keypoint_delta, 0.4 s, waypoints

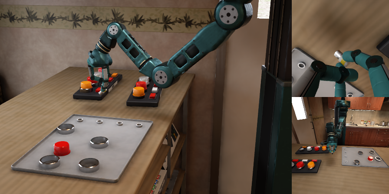R -186 465 1543, 0 100 0, 100 0 0, 18, tips 0 23 125, 12 7 152, -14 8 152. Base. Camera 1405, 0 31 95, 100 1 0

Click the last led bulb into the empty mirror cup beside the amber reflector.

R542488581479500513522500485t500494508i458476454m543475452 B499500500
